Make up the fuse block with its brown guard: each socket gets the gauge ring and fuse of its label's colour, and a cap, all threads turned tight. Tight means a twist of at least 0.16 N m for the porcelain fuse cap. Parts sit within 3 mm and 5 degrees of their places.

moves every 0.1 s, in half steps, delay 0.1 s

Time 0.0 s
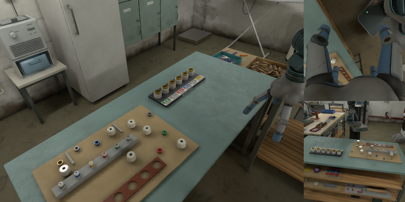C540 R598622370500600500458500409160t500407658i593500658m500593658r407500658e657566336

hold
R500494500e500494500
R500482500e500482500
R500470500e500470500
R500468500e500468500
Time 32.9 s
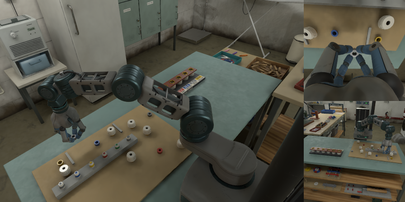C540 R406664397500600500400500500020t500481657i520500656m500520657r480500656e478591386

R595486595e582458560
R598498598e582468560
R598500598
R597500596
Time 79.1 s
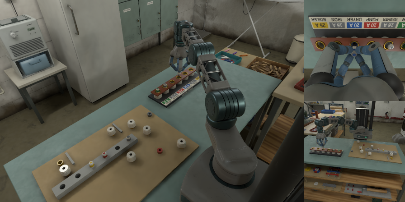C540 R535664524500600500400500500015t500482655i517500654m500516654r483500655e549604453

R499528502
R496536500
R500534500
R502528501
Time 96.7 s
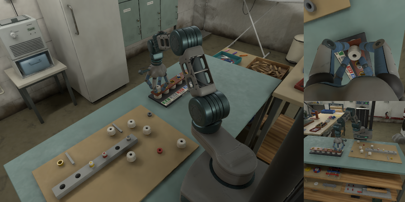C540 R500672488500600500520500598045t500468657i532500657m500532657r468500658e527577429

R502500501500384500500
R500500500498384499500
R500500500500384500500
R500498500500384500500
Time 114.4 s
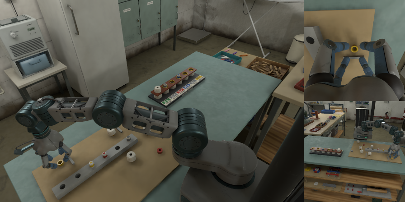C540 R391680375500600500506500600041t500471658i531500658m500531657r469500657e462605368

R500520500i498500500m500499500
R500512500t500505499i495500498m500495498r505500498
Rt500499500i499500500m500500501r501500500
Rt500502499i495500498m500495498r505500498
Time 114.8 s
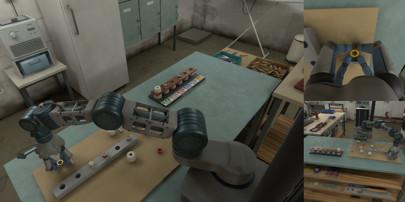C540 R391685375500600500506500600031t500476657i525500657m500526657r475500657e461607368

Rt500498501i501500501m500500501r499500501
hold
Rt500499501
Rt500505500i496500500m500496500r504500500
Ri495500500m500495500
Rt500505500i495500500m500495500r505500500
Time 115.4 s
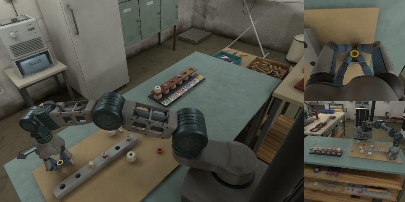C540 R390685375500600500506500600029t500476658i524500658m500524657r476500657e461607368

Rt500505500i495500500m500500501r499500500
Rt500503499i496500498m500496498r504500498
Rt500505497i492500495m500491495r509500496
Rt500506496i490500494m500488494r512500495
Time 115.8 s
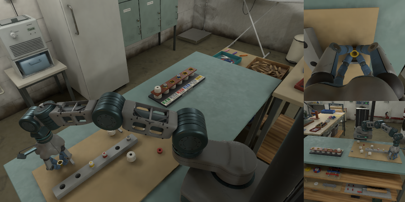C540 R390685375500600500506500600021t500481658i520500658m500521658r479500657e461607368

Rt500505497i492500496m500491496r508500496
R500488500
R500470500
R502444501r508500497
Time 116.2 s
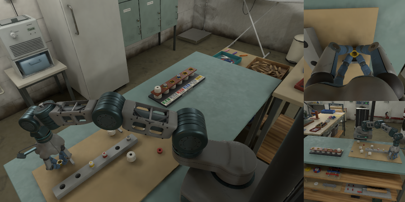C540 R390685375500600500506500600020t500481657i519500657m500520657r480500657e461607368

R502422501m500491496
R511416500i492500496r509500496
R531432497i491500496m500490496r510500496
R543454495t500506497i490500495m500489495r510500495
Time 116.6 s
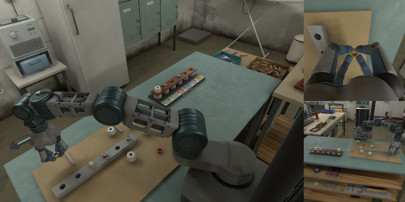C540 R392669375500600500506500600020t500481657i519500657m500520657r480500657e463601367

R543472495r511500495e537448514
R529488496t500507497i489500495m500488494e526470512
Re511488504
hold
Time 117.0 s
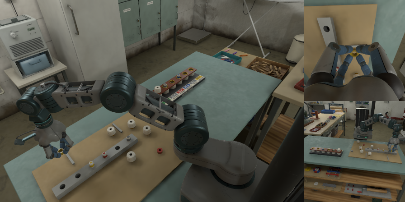C540 R399664374500600501506499600020t500481657i519500657m500520657r480500657e471589369

R501500498
R502500501498500499500
hold
hold
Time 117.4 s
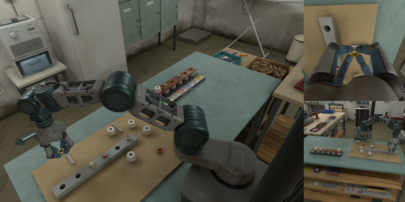C540 R399664374500600500506500600020t500481657i519500657m500520657r480500657e471589369

hold
B493500500
B482500500
R503496497 B469500501
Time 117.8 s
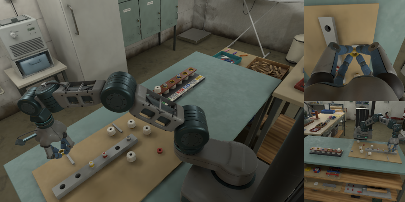C540 R400664374500600500507500600020t500481657i519500657m500520657r480500657e471589369

B458500501
B449500501
B443500501
B438500501
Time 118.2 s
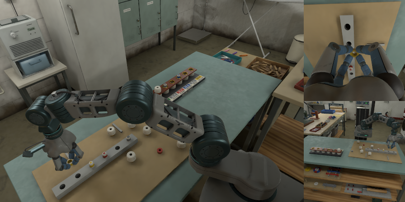C540 R412664361500600500506500600020t500481657i519500657m500520657r480500657e484589357

B436500501
B438500501
B443500501
B450500501
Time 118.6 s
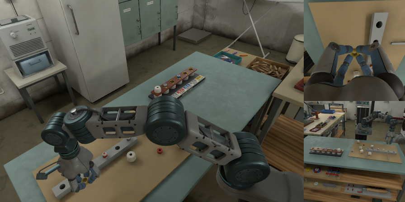C540 R432664341500600500506500600020t500481657i519500657m500520657r480500657e503589337

B459500501
B470500500
B482500500
B494500498
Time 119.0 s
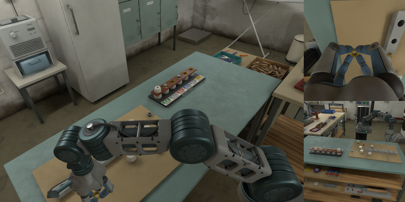C540 R446663328500600500506500600020t500481657i519500657m500520657r480500657e517589324

B500500491
B501500478
R501500503 B500500465
B500500454
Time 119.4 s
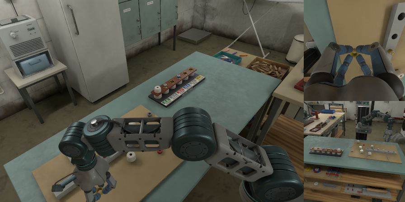C540 R448664334500600500510500600020t500481657i519500657m500520657r480500657e519589326

R500500504 B500500445
B500500437
R501498503 B500500431
B500500427
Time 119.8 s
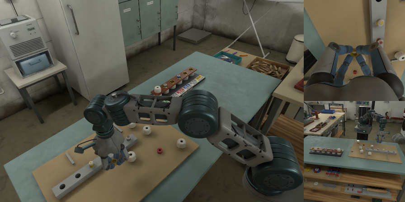C540 R456664360500600500524500597020t500481657i519500657m500520657r480500657e525589342

R501500503 B500500424
B501500423
B501500424
B500500427
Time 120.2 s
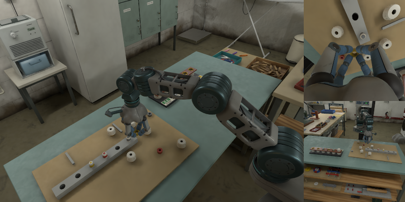C540 R478664401500600500548500588020t500481657i519500657m500520657r480500657e538589364

B500500433
B500500441
R499500497t500506497i490501495m499488494r512501494 B500500450
Rm499488494r512501494 B500500460
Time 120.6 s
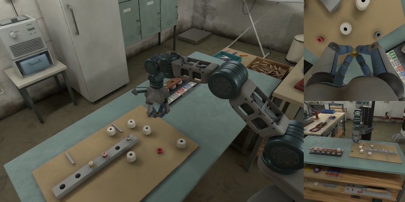C540 R501664427500600500565500576020t500481657i519500657m500520657r480500657e554589380

R497498497m499488494 B500500472
Rm499488494 B500500485
R497500497i490501496m499488495r511501495 B502500495
Ri490501496m499488495r511501495 B512500500
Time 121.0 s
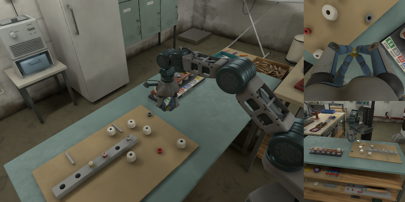C540 R511664435500600500570500571020t500481657i519500657m500520657r480500657e562589385

Ri490501496m499488495r511501495 B527500501
Rm499488494r511501495 B540500500
Rm499488494r511501495 B550500500
Ri490501495m499488494r511501495 B555500500
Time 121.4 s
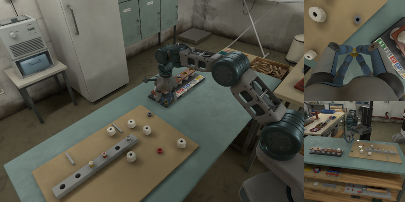C540 R510664448500600500570500571020t500481657i519500657m500520657r480500657e561589395

Ri490501495m499488494r511501495 B556500500
Ri490501495m499488494r511501495 B551500500
Rm499488494r511501495 B541500500
Rm499488494r511501495 B528500500
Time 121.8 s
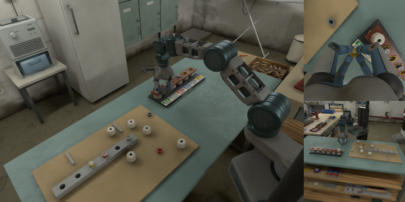C540 R508664469500600500570500571020t500481657i519500657m500520657r480500657e559589419

Rm499488494r511501495 B513500500
Rm499488494r511501495 B504500506
Rm499488494r511501495 B505500516
Rm499488494r511501495 B510500529
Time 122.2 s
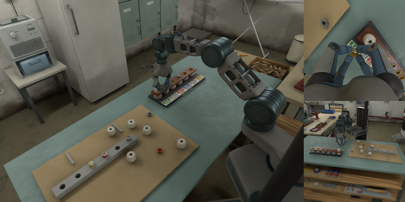C540 R506663475500600500569500572020t500481657i519500657m500520657r480500657e558589426

R497502501m499488494r511501495 B515501541
Rm499488494r511501495 B518501551
R497498497m499488494r511501495 B522501559
R498500499m498488494r511501495 B524501566
